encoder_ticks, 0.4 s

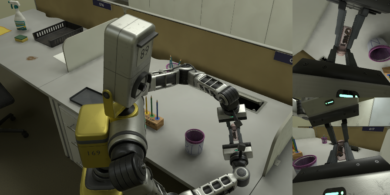R joints 25 -7 -16 76 96 -62 82, 493 110 183, 15 97 18, 95 -19 26, 21. L joints 80 31 -75 100 -116 103 -36, 497 138 186, 28 16 -95, -95 19 -25, 26. Torso joints 365. Base. Camera 102 -787 1053, 2 81 -59, 100 -5 -4
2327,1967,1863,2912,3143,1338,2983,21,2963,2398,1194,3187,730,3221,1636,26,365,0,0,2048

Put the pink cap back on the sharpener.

2308,1998,1881,2938,3162,1311,2986,12,2964,2399,1194,3186,729,3220,1634,17,365,0,0,2048
